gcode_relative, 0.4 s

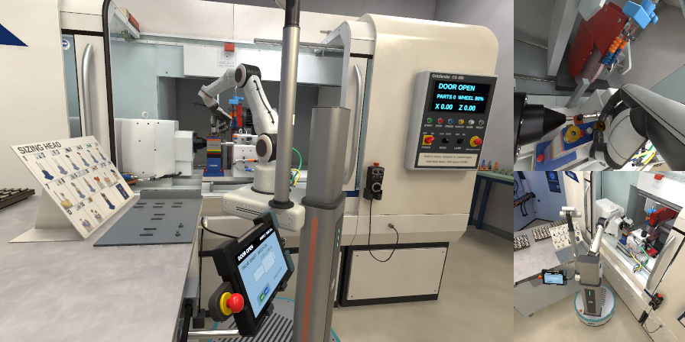R 645 -379 1163, 2 -5 -100, -2 -100 4, 9, tips 22 45 154, 25 86 156, 9 64 89, -14 61 79, -31 59 72. Base. Camera -393 911 1273, 49 -85 -20, -86 -51 4

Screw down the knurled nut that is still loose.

G91 G1 X0.0 Y0.0 Z0.0 A0.0 B0.0 C0.0 S13.0
M100 (thumb) -4.7 -18.2 6.4
M100 (index) -3.2 16.9 6.6
